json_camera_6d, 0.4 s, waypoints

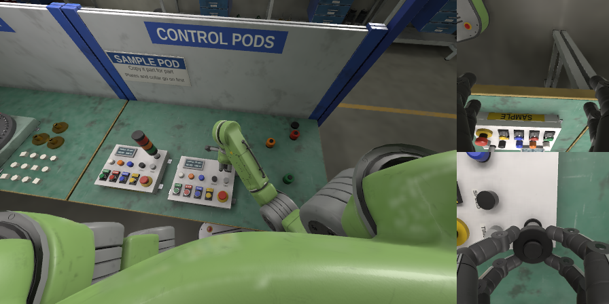R -6 55 721, -1 47 88, 16 -87 46, 28, tips 19 -21 146, 18 22 146, -18 21 146, -18 -21 145. L -587 349 557, 3 16 99, -99 -9 5, 126, tips 18 74 147, 18 -74 147, -18 -74 147, -18 74 147. Base. Head -10 62. Camera 780, 0 -47 -88
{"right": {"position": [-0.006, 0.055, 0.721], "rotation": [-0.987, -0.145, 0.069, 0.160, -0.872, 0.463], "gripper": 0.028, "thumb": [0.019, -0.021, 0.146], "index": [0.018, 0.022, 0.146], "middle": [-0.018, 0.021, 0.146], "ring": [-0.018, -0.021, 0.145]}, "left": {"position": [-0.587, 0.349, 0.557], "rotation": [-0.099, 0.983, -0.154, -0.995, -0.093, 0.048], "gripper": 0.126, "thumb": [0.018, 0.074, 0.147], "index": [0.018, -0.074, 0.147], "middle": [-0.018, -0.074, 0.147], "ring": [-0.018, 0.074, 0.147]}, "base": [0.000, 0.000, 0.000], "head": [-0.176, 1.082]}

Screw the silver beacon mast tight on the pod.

{"right": {"position": [-0.007, 0.054, 0.718], "rotation": [-0.984, -0.160, 0.082, 0.180, -0.868, 0.462], "gripper": 0.022, "thumb": [0.019, -0.022, 0.146], "index": [0.018, 0.023, 0.146], "middle": [-0.018, 0.021, 0.147], "ring": [-0.018, -0.022, 0.145]}, "left": {"position": [-0.587, 0.349, 0.557], "rotation": [-0.099, 0.983, -0.153, -0.995, -0.092, 0.049], "gripper": 0.126, "thumb": [0.018, 0.074, 0.147], "index": [0.018, -0.074, 0.147], "middle": [-0.018, -0.074, 0.147], "ring": [-0.018, 0.074, 0.147]}, "base": [0.000, 0.000, 0.000], "head": [-0.175, 1.082]}
